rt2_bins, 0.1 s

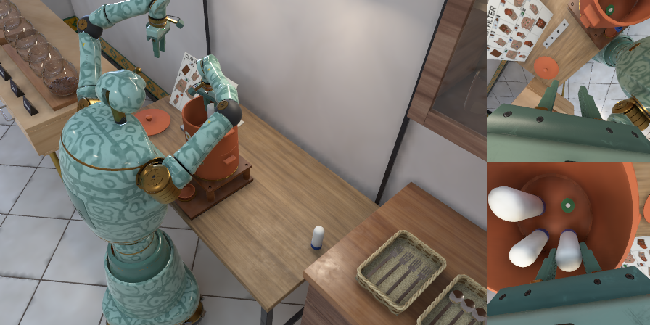R 489 48 362, 0 0 -100, -19 98 0, 42. L 410 268 569, -7 10 -99, -85 -52 0, 39. Base. Camera -256 -1067 1429, 44 54 -72, 77 -64 -1

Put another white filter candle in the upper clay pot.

0 128 128 127 128 128 128 172 128 128 128 128 128 128 164 128 128 128
